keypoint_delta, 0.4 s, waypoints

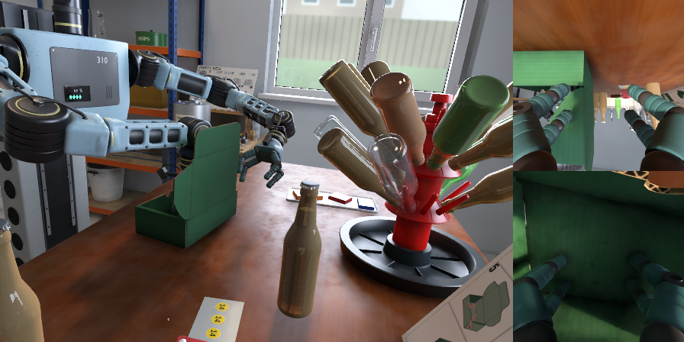R -132 370 769, 0 100 0, 23 0 97, 76, tips 19 -47 131, 19 46 131, -19 46 131, -19 -46 131. L 16 285 889, -37 57 -73, 89 0 -45, 68, tips 19 42 127, 19 -42 128, -19 -42 128, -19 42 128. Base. Camera 1136, 2 29 96, 100 -7 0

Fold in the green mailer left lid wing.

R500510500499500503498501494t501503501i500500501m500501500r500501501 L456506490491501508519500489t500491488i500509488m500509488r500491488 B500500500
